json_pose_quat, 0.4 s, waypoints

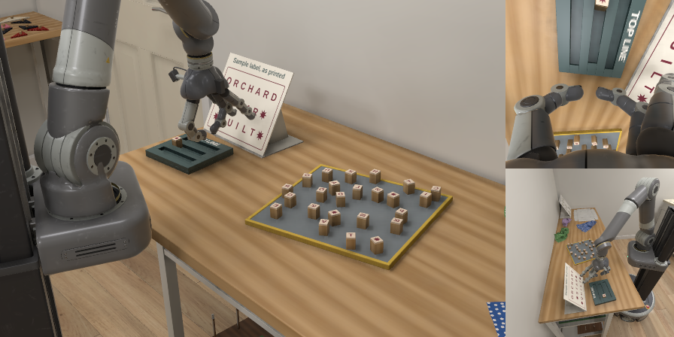R 373 342 84, 3 2 -100, 85 53 3, 20, tips 0 -23 158, 30 121 160, 0 20 160, -30 124 157. Base. Camera 45 -1201 748, 24 87 -44, 95 -30 -5
{"arm": {"position": [0.373, 0.342, 0.084], "rotation": [0.006, 0.484, 0.875, 0.016], "gripper": 0.020, "thumb": [0.000, -0.023, 0.158], "index": [0.030, 0.121, 0.160], "middle": [0.000, 0.020, 0.160], "ring": [-0.030, 0.124, 0.157]}, "base": [0.000, 0.000, 0.000]}

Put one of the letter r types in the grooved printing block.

{"arm": {"position": [0.435, 0.214, 0.084], "rotation": [0.007, 0.453, 0.891, 0.017], "thumb": [0.000, -0.023, 0.157], "index": [0.030, 0.126, 0.156]}}
